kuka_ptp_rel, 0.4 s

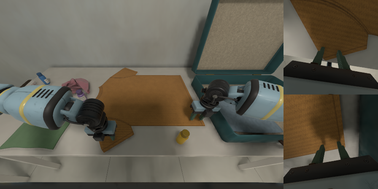R joints 111 58 -97 109 -97 80 -129, 473 -306 35, -1 -1 -100, 0 -100 1, 41. L joints 125 41 -116 129 -98 69 -94, 368 164 32, -3 -1 -100, -2 -100 1, 40. Torso joints 399. Base. Head 0 46. Camera 198 0 504, 70 0 -72, 0 -100 0

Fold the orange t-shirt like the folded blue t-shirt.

R: PTP_REL {A1 -0.45, A2 -0.03, A3 -0.16, A4 -0.21, A5 -0.37, A6 -0.46, A7 -0.09}
L: PTP_REL {A1 -0.68, A2 -0.91, A3 -0.31, A4 0.14, A5 -2.02, A6 0.13, A7 2.96}
